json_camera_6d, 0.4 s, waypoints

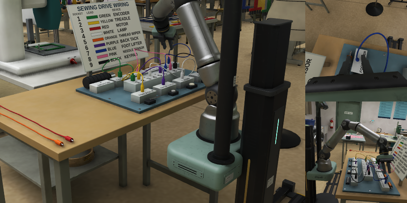R 79 -278 1943, 23 60 77, 91 16 -39, 28. Base. Camera 539, 1 -94 -34
{"arm": {"position": [0.079, -0.278, 1.943], "rotation": [0.353, -0.784, 0.510, 0.908, 0.155, -0.390], "gripper": 0.028}, "base": [0.000, 0.000, 0.000]}

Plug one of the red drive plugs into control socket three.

{"arm": {"position": [0.066, -0.349, 1.889], "rotation": [0.255, -0.703, 0.664, 0.960, 0.101, -0.262], "gripper": 0.028}, "base": [0.000, 0.000, 0.000]}
